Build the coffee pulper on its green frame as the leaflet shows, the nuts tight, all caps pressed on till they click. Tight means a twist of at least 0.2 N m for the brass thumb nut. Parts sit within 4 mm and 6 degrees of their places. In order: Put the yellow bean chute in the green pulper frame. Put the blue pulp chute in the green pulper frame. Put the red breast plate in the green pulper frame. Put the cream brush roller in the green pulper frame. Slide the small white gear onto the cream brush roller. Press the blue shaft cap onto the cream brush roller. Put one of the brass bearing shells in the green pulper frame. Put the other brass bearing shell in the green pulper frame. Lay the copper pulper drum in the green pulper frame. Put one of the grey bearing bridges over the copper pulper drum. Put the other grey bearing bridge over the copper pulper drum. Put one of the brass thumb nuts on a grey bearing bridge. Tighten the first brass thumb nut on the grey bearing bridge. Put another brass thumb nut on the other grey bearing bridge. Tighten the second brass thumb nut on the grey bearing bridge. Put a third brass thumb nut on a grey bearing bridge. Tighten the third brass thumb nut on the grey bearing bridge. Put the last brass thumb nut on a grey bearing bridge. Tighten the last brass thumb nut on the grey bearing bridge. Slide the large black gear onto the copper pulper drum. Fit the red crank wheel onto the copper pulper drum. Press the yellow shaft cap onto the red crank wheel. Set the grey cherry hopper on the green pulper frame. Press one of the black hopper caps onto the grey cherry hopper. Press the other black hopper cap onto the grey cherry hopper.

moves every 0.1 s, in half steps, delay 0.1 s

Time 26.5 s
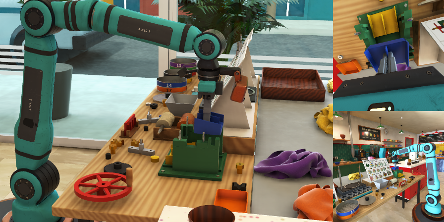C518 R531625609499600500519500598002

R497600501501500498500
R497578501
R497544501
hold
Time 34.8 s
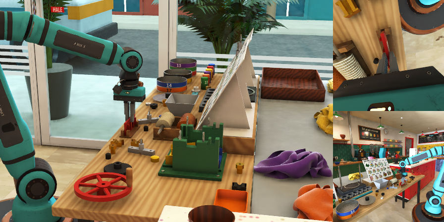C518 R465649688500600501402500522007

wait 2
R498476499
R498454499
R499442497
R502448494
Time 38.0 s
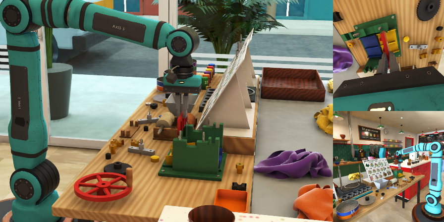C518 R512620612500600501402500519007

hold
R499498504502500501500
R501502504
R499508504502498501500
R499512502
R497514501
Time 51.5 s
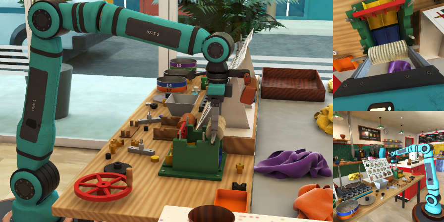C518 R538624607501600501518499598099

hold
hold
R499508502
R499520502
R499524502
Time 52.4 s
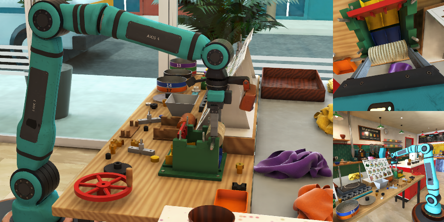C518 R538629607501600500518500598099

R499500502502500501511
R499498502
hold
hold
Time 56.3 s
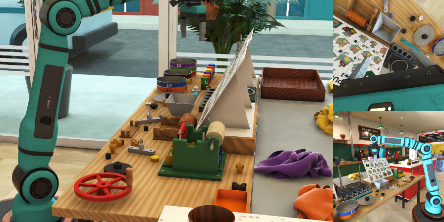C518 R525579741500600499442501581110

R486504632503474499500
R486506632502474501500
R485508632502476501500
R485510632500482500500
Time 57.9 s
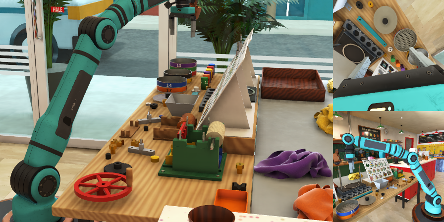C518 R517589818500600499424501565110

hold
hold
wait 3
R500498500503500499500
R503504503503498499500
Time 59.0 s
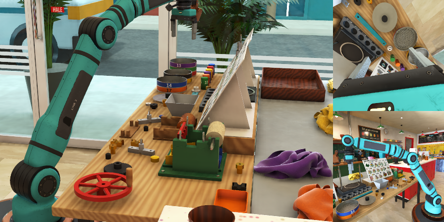C518 R519593820501600501423501564097

R537606535526470483468
R538612540529468482474
R538614540528468484500
R536614539528472486500
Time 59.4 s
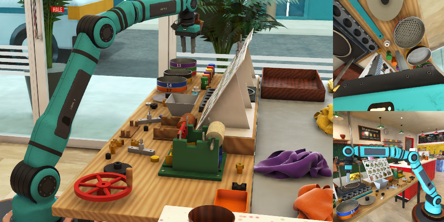C518 R526612827508599515414500551033

R536614537525474487500
R534610536525476489500
R528594530521480492500
R520570523516484495500
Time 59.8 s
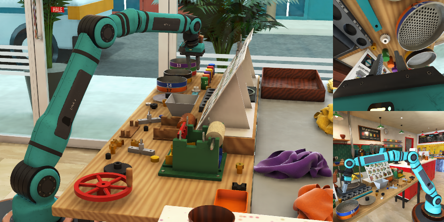C518 R533633834512594531406500535033

R511538512
R504514506505496497500
hold
hold
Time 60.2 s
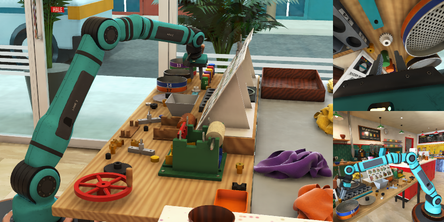C518 R536643838511591539404500529033

hold
hold
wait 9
R494486492500506500500
R491476482500510500500
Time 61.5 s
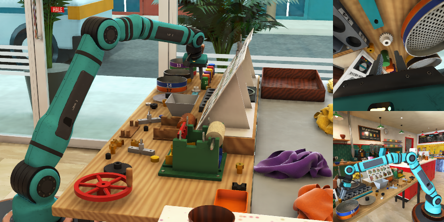C518 R536643837512591539404500529033

R478460463500514500500
R471454448500518500503
R469456446500534500500
R474464451500554500500
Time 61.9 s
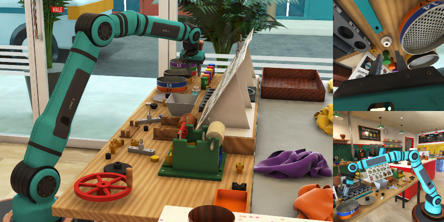C518 R533637831515591538408499538036

R479472455500568500500
R479470455500574500504
R476468450498574499500
R475466448498574499500
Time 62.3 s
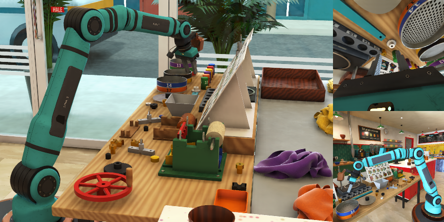C518 R529632823529591529431499573040

R472466445498574499500
R469464441498574499500
R466464436498574499500
R465460434498574499503
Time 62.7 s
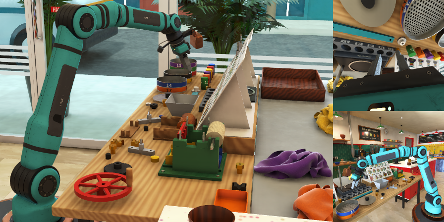C518 R524626813539591512471499596040

R462458431498574499500
R462458431498572499500
R465464440498562499500
R471472453498548499500
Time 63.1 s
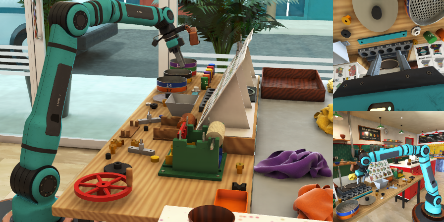C518 R517619800540591494517499599043

R481482473497528501500
R490490486
hold
R499498497500500500500
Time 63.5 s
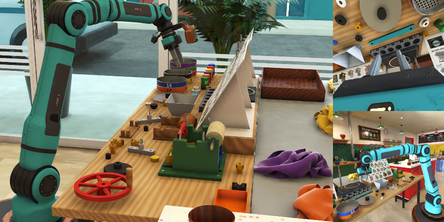C518 R515617796538591487533500594043

hold
hold
hold
B500506500
B499515500
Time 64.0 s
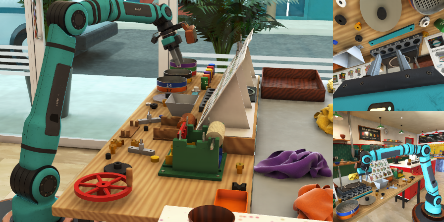C518 R515617796538591487533500594043

B499527500
B499538500
B498548500
B498556500
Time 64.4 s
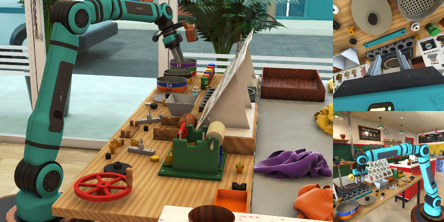C518 R516617808538591487533500594043

B497562500
B497567500
B497570500
B498570501
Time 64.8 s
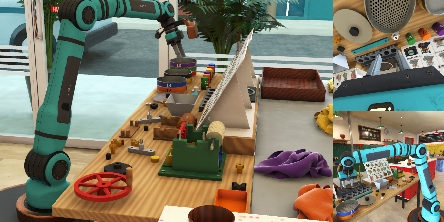C518 R518617834538591487533500594043

B498568501
B498565500
B497560500
B498553500
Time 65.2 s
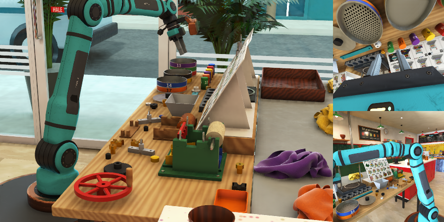C518 R521617862538591487533500594043

B498544500
B499535500
B499524500
B500512500
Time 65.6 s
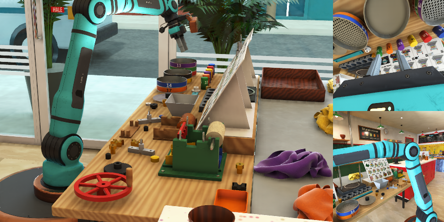C518 R522617879538591487533500594043

hold
hold
hold
hold
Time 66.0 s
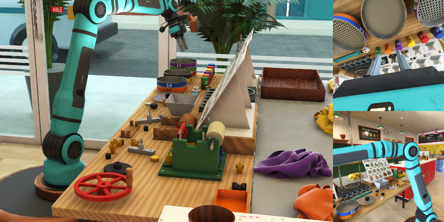C518 R523617881538591487533500594043

R500492494500504500500
R501488484500510500500
R507490466500516500500
R514498452500524500500
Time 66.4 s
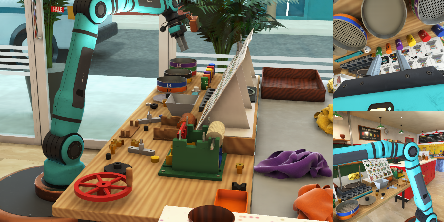C518 R523616879538591485538500592043

R518506439500540500500
R518512430500558500500
R518518424500570500500
R519520416498574499500
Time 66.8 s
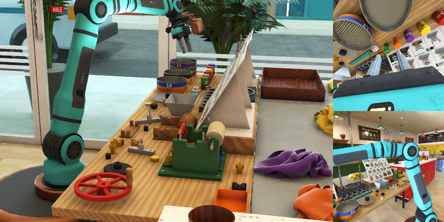C518 R526618869532592476560500580043

R521522408498574499500
R522526406498574499500
R521530408500574500500
R520532414500574500500
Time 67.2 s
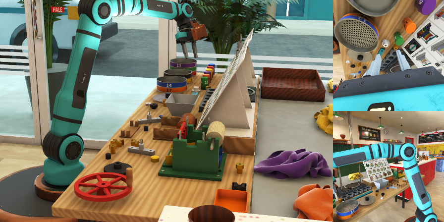C518 R531622852518592464590499544043

R516534423497574501500
R513540433497574501500
R511556440497572501500
R509568446500566500500
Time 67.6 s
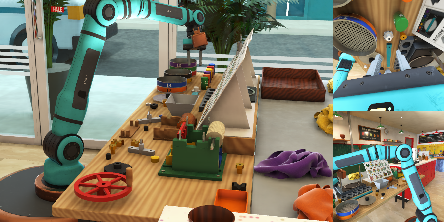C518 R534630839500591459600500499043

R504570463500556500500
R499560483500546500500
R497536495500528500500
R496514499
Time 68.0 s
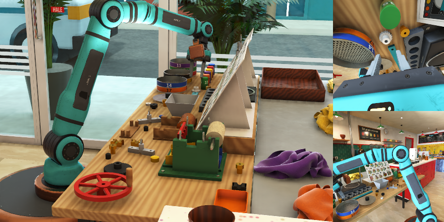C518 R535642833486591462594500465043

R496500499500502500500
hold
hold
hold
hold
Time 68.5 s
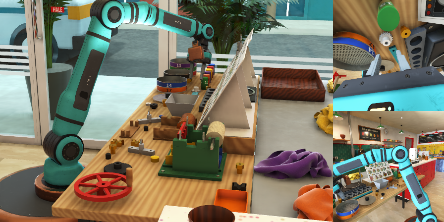C518 R535643833485591462593500462043

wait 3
R499516497
R497536497
R497552497
R496552499
R498544499502500501500
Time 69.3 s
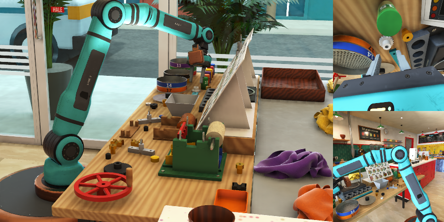C518 R535649833485591462593500462043

R498532499
R499518497
R499506497500500500500
hold
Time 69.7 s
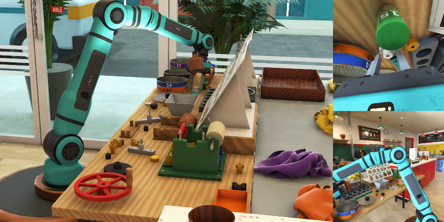C518 R534656833484591463593500462043

R498496499500500500460
R498496499500500500460
R498496499500500500461
hold
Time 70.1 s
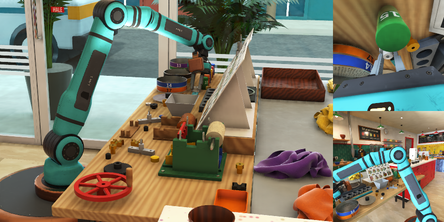C518 R535656833484591463593500462024

hold
hold
R498476499
R498456499
R499446496501498498500
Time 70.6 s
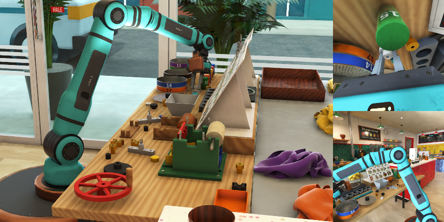C518 R535654833484591462593501462023

R497454489
R495464475499496497500
R492470460
R489470437
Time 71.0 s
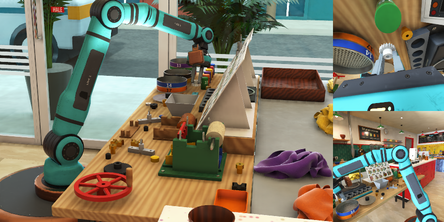C518 R534647831486591462593499464023

R486468420499498496500
R487466403499490489500
R488460395496480480500
R488458387495468469500
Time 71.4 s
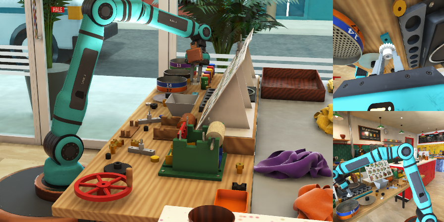C518 R532642816491592461594496467023

R491456386496460461500
R492456384499458458500
R492456384501460458500
R491458386502462461500
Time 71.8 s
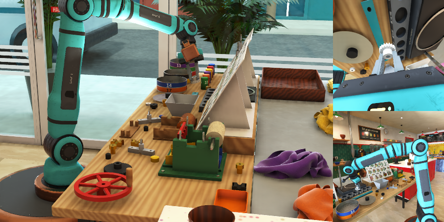C518 R531634795521590462596474490023

R490456387504464463500
R488456387507466466500
R486456388509466467500
R486456388510468470500
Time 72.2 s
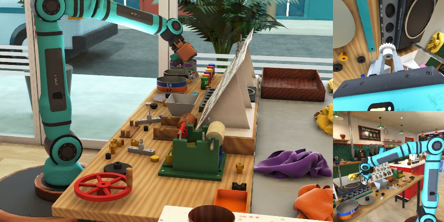C518 R530627775547584472588454510023

R486456388509470471500
R485456390509472471500
R486458394511474474500
R485462411509478478500
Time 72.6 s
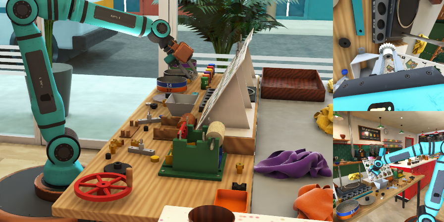C518 R527620755565575488576438522023

R489470429507484483500
R494482460506490489500
R497490482502496494500
hold
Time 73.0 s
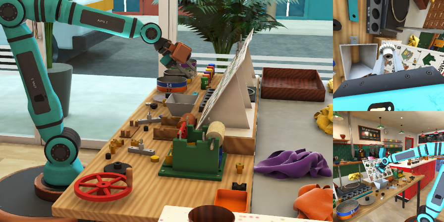C518 R526615744572569499567430526023

hold
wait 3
R497500501
hold
hold
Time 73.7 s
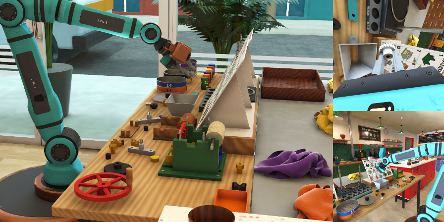C518 R526615743573569499567430526023

hold
hold
B500494500
B499484500
B498472500
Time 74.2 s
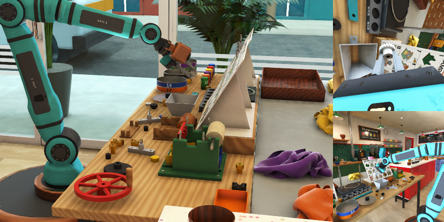C518 R526616743572569498567430526023

B498461500
R499496497 B498451500
B497443499
B496437499
